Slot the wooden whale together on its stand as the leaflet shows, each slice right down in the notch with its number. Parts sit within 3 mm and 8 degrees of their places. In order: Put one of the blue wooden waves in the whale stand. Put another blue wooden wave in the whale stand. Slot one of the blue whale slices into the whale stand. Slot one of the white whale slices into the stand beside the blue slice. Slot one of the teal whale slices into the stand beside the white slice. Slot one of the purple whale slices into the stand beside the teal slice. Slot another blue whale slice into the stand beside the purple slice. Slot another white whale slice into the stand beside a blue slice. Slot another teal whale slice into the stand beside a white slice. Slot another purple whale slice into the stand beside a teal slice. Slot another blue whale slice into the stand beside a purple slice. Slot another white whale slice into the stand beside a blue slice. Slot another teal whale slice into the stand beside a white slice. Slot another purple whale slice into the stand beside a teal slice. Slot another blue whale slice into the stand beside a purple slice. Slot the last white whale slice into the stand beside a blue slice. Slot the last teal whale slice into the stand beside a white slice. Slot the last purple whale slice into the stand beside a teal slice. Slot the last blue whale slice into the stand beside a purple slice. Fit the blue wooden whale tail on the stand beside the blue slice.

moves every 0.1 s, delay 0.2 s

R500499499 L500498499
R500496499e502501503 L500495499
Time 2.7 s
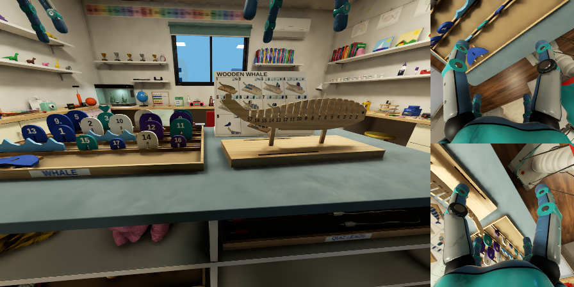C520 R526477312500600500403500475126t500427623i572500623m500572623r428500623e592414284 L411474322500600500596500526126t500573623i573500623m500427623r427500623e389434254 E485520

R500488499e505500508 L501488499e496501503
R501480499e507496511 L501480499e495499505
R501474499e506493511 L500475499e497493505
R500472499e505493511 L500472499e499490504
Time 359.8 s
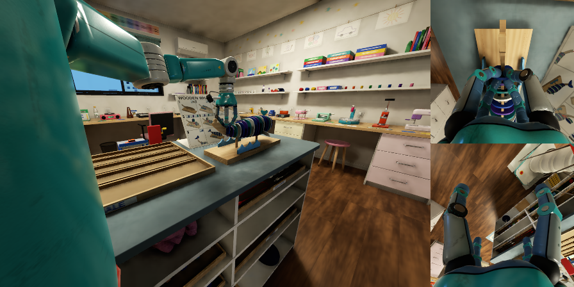C518 R587479236500600500438500578126t500427623i572500623m500572623r428500623e598430164 L508527402502600500400502505010t500512623i512500623m500488623r488500622e453482355 E552517

Lt500507500i507500500m500493500r492500500
Li505500501m500495501r495500501
Lt500502500
hold
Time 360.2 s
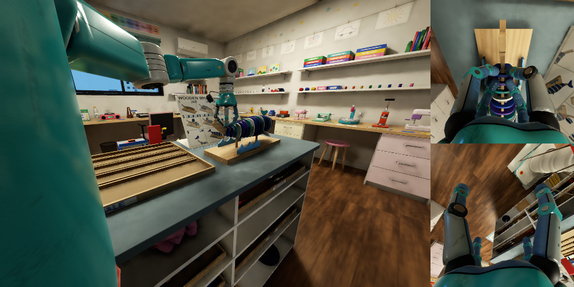C518 R587479236500600500438500578126t500427623i572500623m500572623r428500623e598430164 L508527402502600500400502505024t500519623i518500623m500482623r481500622e453482355 E552517

L500498499
hold
hold
L499498499
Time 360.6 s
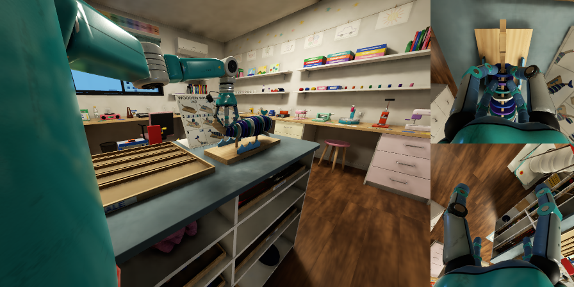C518 R587479236500600500438500578126t500427623i572500623m500572623r428500623e598430164 L508527402502600500400502505025t500519623i519500623m500481623r481500623e453482355 E552517

L499492499
L499483500
L494473495500503500500
L487466487501508500500
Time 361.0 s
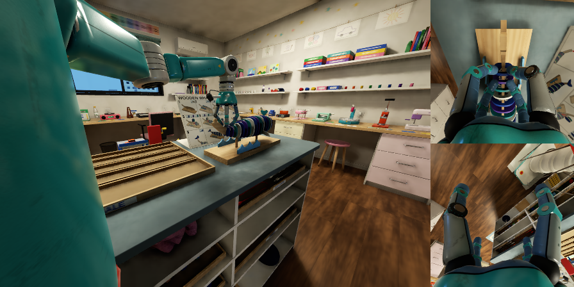C518 R587479236500600500438500578126t500427623i572500623m500572623r428500623e598430164 L508524402502600500400502505025t500519623i519500623m500481623r481500623e453480355 E552517

L475470477501512500500
L462483465500515500500
L455496458500517500500
L453503456500518500500
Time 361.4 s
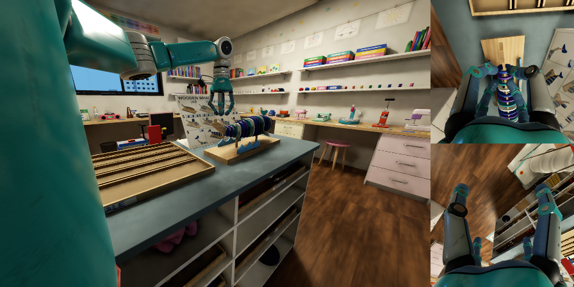C518 R587479236500600500438500578126t500427623i572500623m500572623r428500623e598430164 L498513393502600501402501521025t500519623i519500623m500481623r481500623e438475354 E552517

L455509457500519500500t500509500i509500500m500491500r491500500
L457516457499519501500t500517500i518500500m500483500r483500500
L458522458499518501500t500524500i524500500m500476500r476500500
L458525459499518500500t500526500i527500500m500473500r473500500
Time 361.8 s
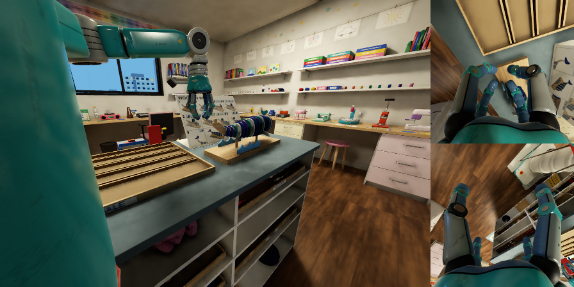C518 R587479236500600500438500578126t500427623i572500623m500572623r428500623e598430164 L479518374501600501412500547040t500527623i526500623m500474623r474500623e412465345 E552517

L459524460499518500500t500526500i528500499m500472499r472500500
L459524461500517501500t500527500i529500499m500471499r471500500
L464521465500515500500t500519500i523500499m500477499r477500499e491465470
L470517471500513500500r487500499
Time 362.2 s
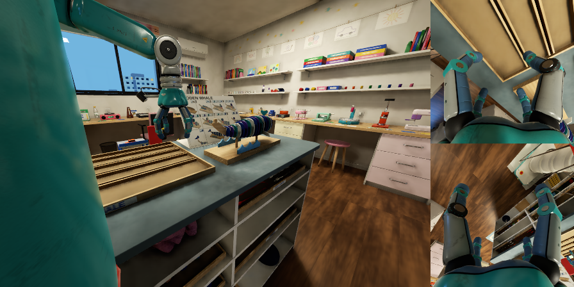C518 R587479236500600500438500578126t500427623i572500623m500572623r428500623e599430164 L462529357500600501427500568107t500561624i559500624m500441624r440500624e402444330 E552517

L480511481500509500500t500505500
L490505491t500502500i501500500
hold
hold
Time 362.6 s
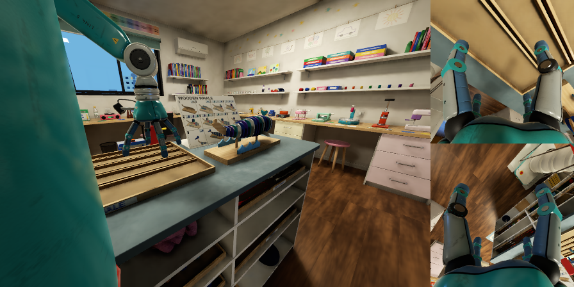C518 R587479236500600500438500578126t500427623i572500623m500572623r428500623e599430164 L453534348501600501437500578126t500573623i573500623m500427623r427500623e400437323 E552517

hold
hold
hold
hold
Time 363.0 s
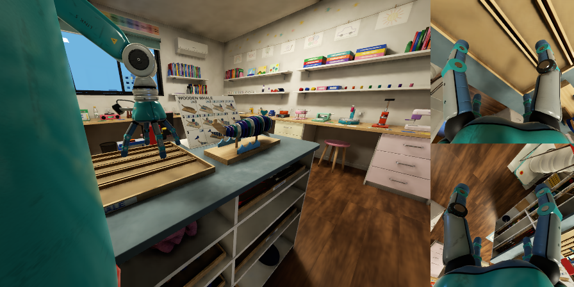C518 R587479236500600500438500578126t500427623i572500623m500572623r428500623e599430164 L453534348501600501437500577126t500573623i573500623m500427623r427500623e400437323 E552517

L500499500
hold
L500499500
hold
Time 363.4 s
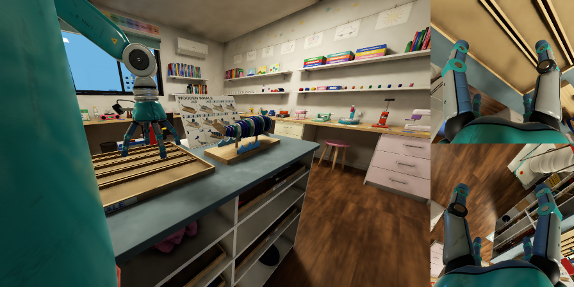C518 R587479236500600500438500578126t500427623i572500623m500572623r428500623e599430164 L453534348501600501437500577126t500573623i573500623m500427623r427500623e400438323 E552517

hold
B494500500
B483500500
B471500500
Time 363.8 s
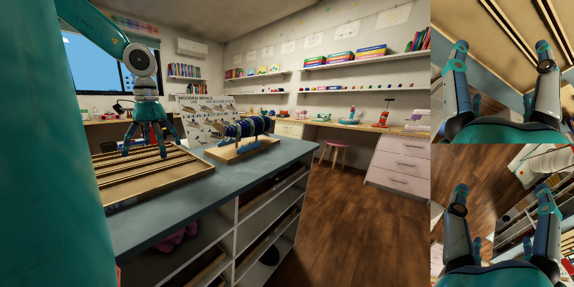C518 R587479236500600500438500578126t500427623i572500623m500572623r428500623e598430164 L453534348500600501437500577126t500573623i573500623m500427623r427500623e399438323 E552517

B460500501
B451500501
B444500501
B438500501
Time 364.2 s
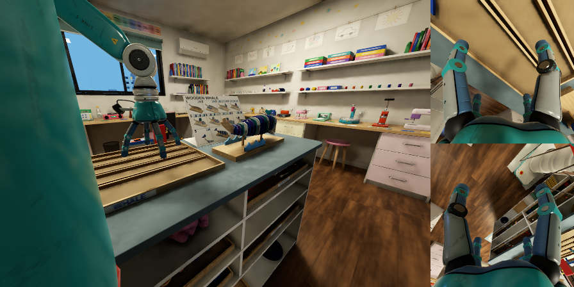C518 R587479236500600500438500578126t500427623i572500623m500572623r428500623e598430164 L453534348500600501437500577126t500573623i573500623m500427623r427500623e400438323 E552517

B436500501
B435500501
B438500501
B443500501
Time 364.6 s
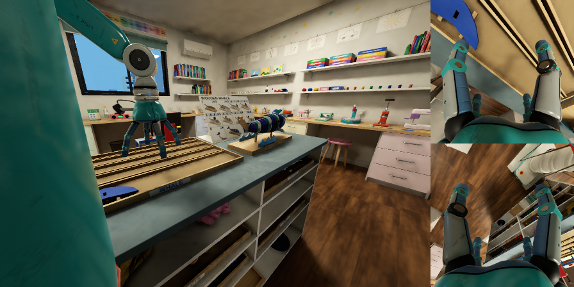C518 R587479236500600500438500578126t500427623i572500623m500572623r428500623e599430164 L453534349501600501437500577126t500573623i573500623m500427623r427500623e400438323 E552517

B451500500
B460500500
B472500500
B485500500
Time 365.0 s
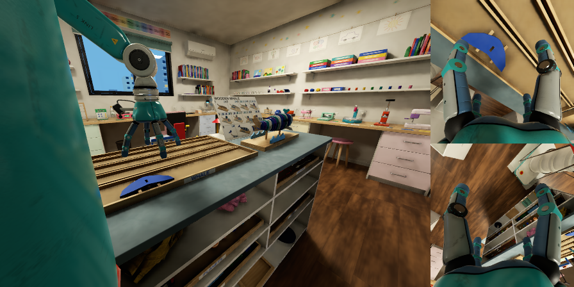C518 R587479236500600500438500578126t500427623i572500623m500572623r428500623e599430165 L453534349501600501437500577126t500573623i573500623m500427623r427500623e400438323 E552517

hold
hold
hold
hold
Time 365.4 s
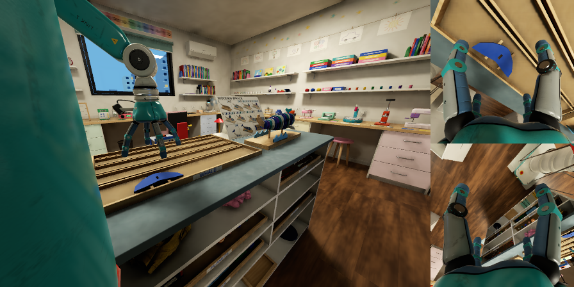C518 R587479236500600500438500578126t500427623i572500623m500572623r428500623e598430164 L453534349500600501437500577126t500573623i573500623m500427623r427500623e400438323 E552517

B500500500
Li504500499r496500498
Li511500495r488500494
Li514500492r486500492
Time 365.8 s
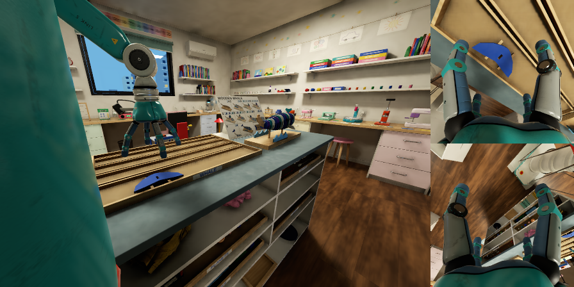C518 R587479236500600500438500578126t500427623i572500623m500572623r428500623e599430164 L453534349501600501437500577126t500573623i574500623m500427623r427500623e400438323 E552517

Li517500489r484500490
Li513500491r486500490
Li509500493
Lr494500496
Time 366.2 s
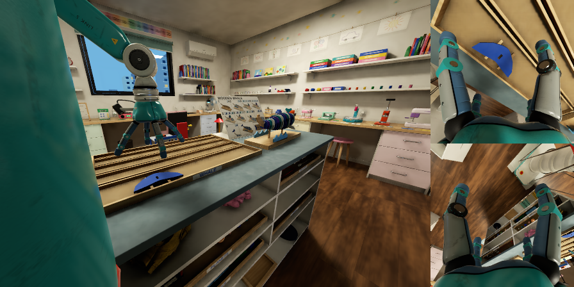C518 R587479236500600500438500578126t500427623i572500623m500572623r428500623e598430164 L453534349501600501437500577126t500573623i592500612m500427623r409500613e400438323 E552517

hold
L499500500t500496500m500505501
L499506499t500488499m500513500
L499514498t500489500
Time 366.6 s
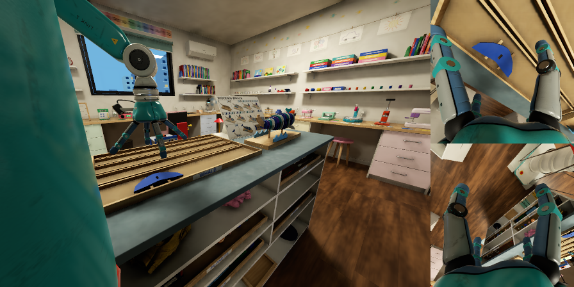C518 R587479236500600500438500578126t500427623i572500623m500572623r428500623e598430164 L453534349501600501437500577126t500571624i596500609m500428623r403500608e400438323 E552517

L498517498t500490499m500510499
L498517498t500493500m500511500
L498517498t500495500m500512500
L498516498t500495500m500512500
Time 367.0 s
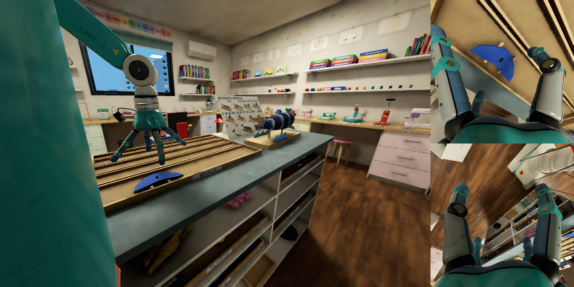C518 R587479236500600500438500578126t500427623i572500623m500572623r428500623e598430164 L452542348501600501437500578101t500557623i596500609m500443623r404500608e401441327 E552517

L499509499t500494500m500512500
Lt500493500m500512500
Lt500492500m500505500
Lt500492500m500505500
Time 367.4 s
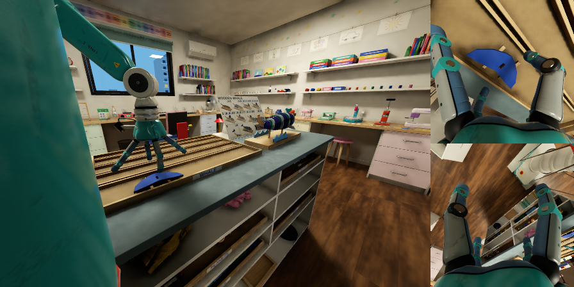C518 R587479236500600500438500578126t500427623i572500623m500572623r428500623e598430164 L452546348501600501437500577079t500550623i596500609m500458623r404500608e401444329 E552517

L499499500499500500500t500492500m500503500
Lt500498500m500501500
L500499500t500495499m500509498r501500501
Lt500496500m500501500r501500500
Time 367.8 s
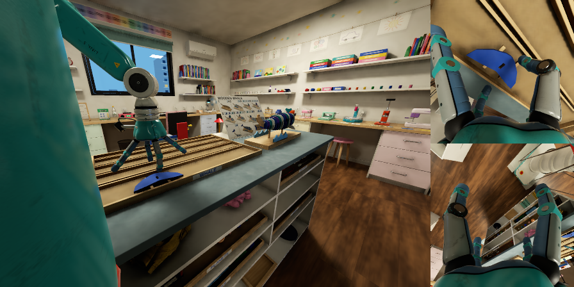C518 R587479236500600500438500578126t500427623i572500623m500572623r428500623e598430164 L452546348500600500437500577067t500542623i596500609m500462623r404500608e401444329 E552517

Lt500494499m500508498r501500501
Lt500487498i497500502m500515496r504500503
Lt500499500i500500499m500497500r499500499
Li501500499
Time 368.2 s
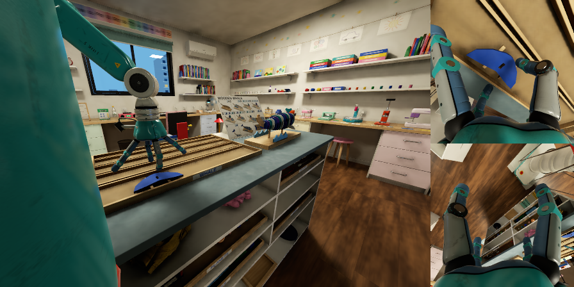C518 R587479236500600500438500578126t500427623i572500623m500572623r428500623e598430164 L452546348500600500437500577050t500534622i595500610m500471621r405500610e401444329 E552517

Lm500490502
hold
hold
L499507500
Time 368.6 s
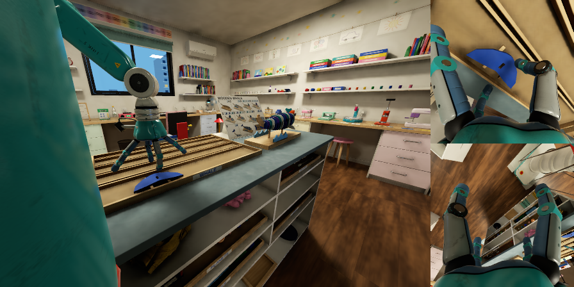C518 R587479236500600500438500578126t500427623i572500623m500572623r428500623e598430164 L452546348500600500437500577059t500536623i596500608m500464623r404500608e401444329 E552517

L499515501
L499520501
L499520501501500501500t500498500m500502500
L499517500t500495499i499500501m500507499r501500501
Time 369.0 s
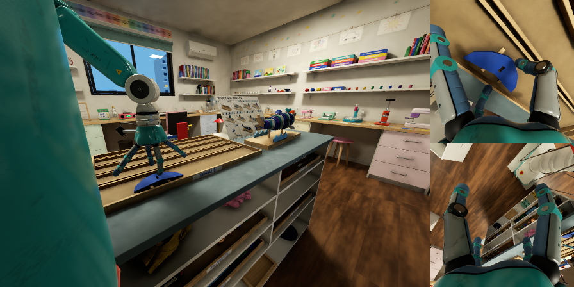C518 R587479236500600500438500578126t500427623i572500623m500572623r428500623e599430164 L452552348500600500437500577059t500537623i596500609m500464623r404500608e401449332 E552517

L499512500t500498500i500500499m500502500r499500500
Lt500495499i499500501m500508499r501500501
Lt500501501i501500499m500498501r501500500
L500499500r500500499
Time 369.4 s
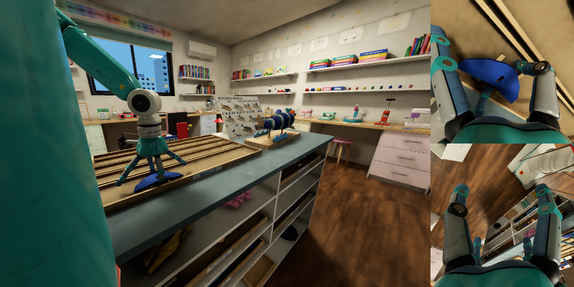C518 R587479236500600500438500578126t500427623i572500623m500572623r428500623e599430164 L451558348499600500437499578051t500533622i595500609m500468622r403500608e402454335 E552517

Lt500497501m500503501r498500498
Lt500495500
Lt500495500
Lt500498499m500502499
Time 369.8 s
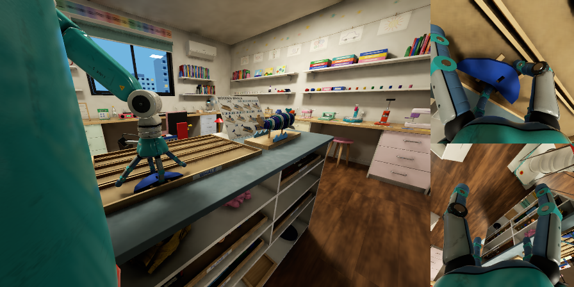C518 R587479236500600500438500578126t500427623i572500623m500572623r428500623e598430164 L452558348499600501437499578048t500531623i596500608m500469623r407500611e402454335 E552517

Lt500490497i498500502m500514495r498500499
Lt500482492i495500504m500526488r501500501
Lt500477489i495500504m500533483r504500503
Li495500504r505500504
Lt500478490i495500504r505500504
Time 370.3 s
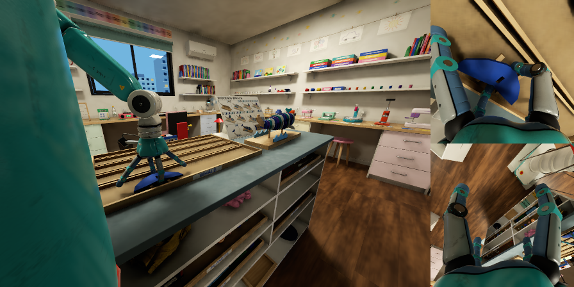C518 R587479236500600500438500578126t500427623i572500623m500572623r428500623e598430164 L452558348499600501437499578044t500528622i593500611m500471623r407500612e402454335 E552517

Li495500504r505500504
Li494500504r505500504
Li494500504
Li494500504
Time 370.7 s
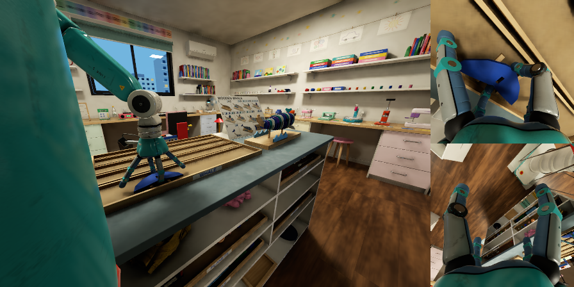C518 R587479236500600500438500578126t500427623i572500623m500572623r428500623e598430164 L452558348499600501437499578044t500528622i587500616m500471622r413500616e402454335 E552517

L500493499i494500503
L500483500
L505472505500505499500i497500502
L513464512499513499500i496500502
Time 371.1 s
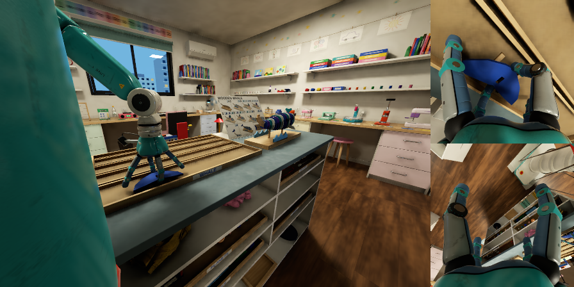C518 R587479236500600500438500578126t500427623i572500623m500572623r428500623e599430164 L452555348499600501437499578044t500528622i580500620m500471622r415500618e402451334 E552517

L522463522498521498500
L532468532498528497500i498500501
L539472538498532497500i499500500
L541473539499533497500
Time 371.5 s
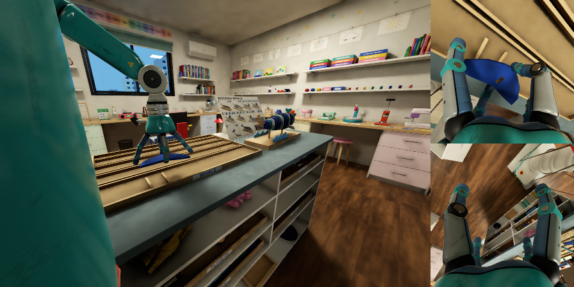C518 R587479236500600500438500578126t500427623i572500623m500572623r428500623e599430164 L461540358502600498462503592044t500528622i576500622m500471622r415500618e402451334 E552517

L540473539499533496500
L540472539499533495500
L540473539500532495500e540531525
L540473539501532495500
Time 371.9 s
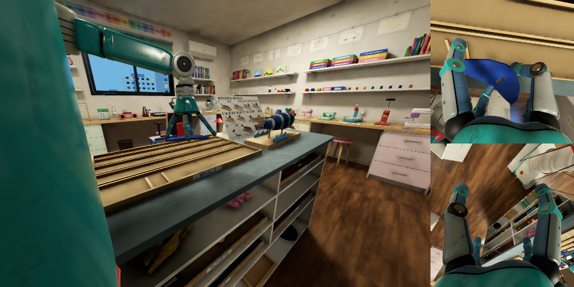C518 R587479236500600500438500578126t500427623i572500623m500572623r428500623e599430164 L479529375506600493510506599044t500528622i576500622m500471622r415500618e411468345 E552517

L540473538501533495500
L539474538501532495500
L535477535501528495500
L529480529501523495500
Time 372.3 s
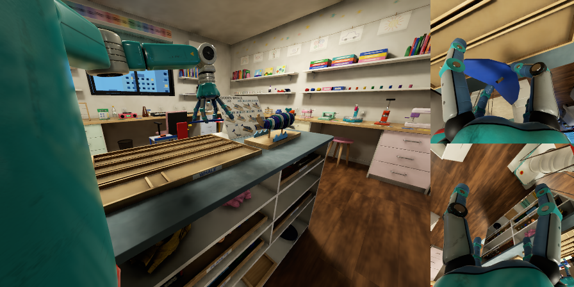C518 R587478236500600500438500578126t500427623i572500623m500572623r428500623e598430164 L496518391510599489555504583044t500528622i576500622m500471622r415500618e434476354 E552517

L519486519502516497500
L508493508
L500498502501502499500
hold
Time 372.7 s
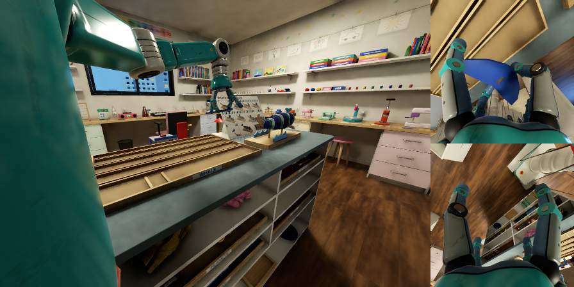C518 R587479236500600500438500578126t500427623i572500623m500572623r428500623e598430164 L505512400511599487574501567044t500528622i576500622m500471622r415500618e451474355 E552517

hold
B504500500
B514500500
B527500500
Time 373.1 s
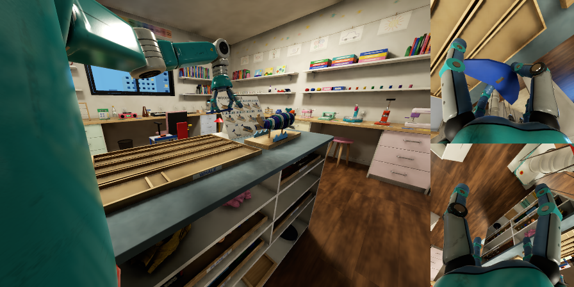C518 R587478236500600500438500578126t500427623i572500623m500572623r428500623e599430164 L505512400512599488574500567044t500528622i576500622m500471622r415500618e451475355 E552517

B541500500
B550500500
B557500500
B558500500
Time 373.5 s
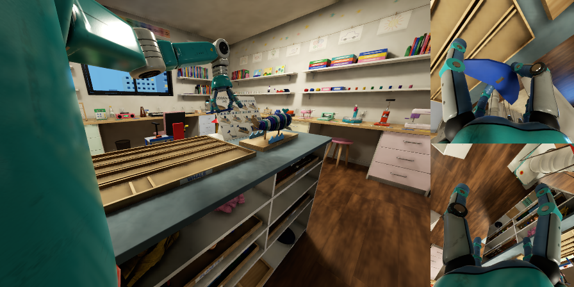C518 R587478236500600500438500578126t500427623i572500623m500572623r428500623e598430164 L505512400512599488574500567044t500528622i576500622m500471622r415500618e450475355 E552517

B556500500
L499498499 B550500500
B538500500
B524500500
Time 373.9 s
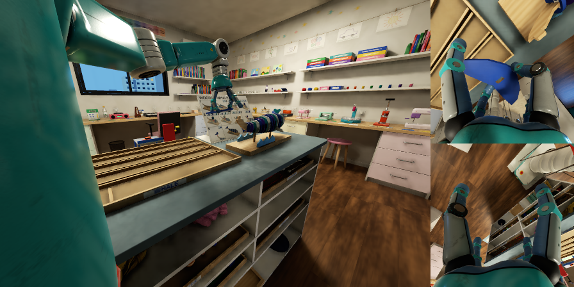C518 R587479236500600500438500578126t500427623i572500623m500572623r428500623e598429164 L505512400512599487574500567044t500528622i576500622m500471622r415500618e450475355 E552517

hold
hold
hold
hold
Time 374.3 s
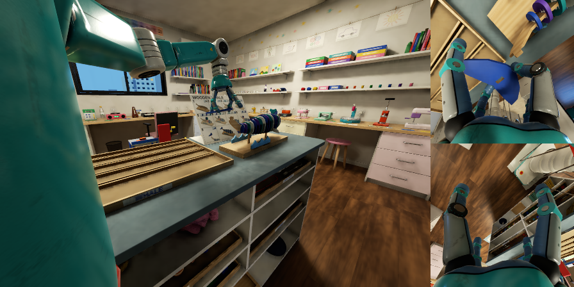C518 R587478236500600500438500578126t500427623i572500623m500572623r428500623e598430164 L505512400512599487574500567044t500528622i576500622m500471622r415500618e450475355 E552517

hold
hold
hold
hold
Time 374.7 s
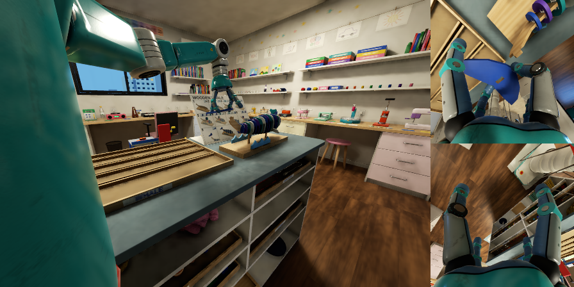C518 R587479236500600500438500578126t500427623i572500623m500572623r428500623e598430164 L505512400512599487574500567044t500528622i576500622m500471622r415500618e450475355 E552517

hold
hold
hold
hold
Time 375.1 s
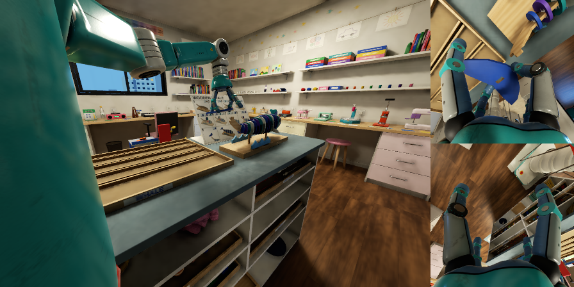C518 R587479236500600500438500578126t500427623i572500623m500572623r428500623e598430164 L505512400512599487574500567044t500528622i576500622m500471622r415500618e450475355 E552517

hold
L501504500
L502508500499499500500
L501506500
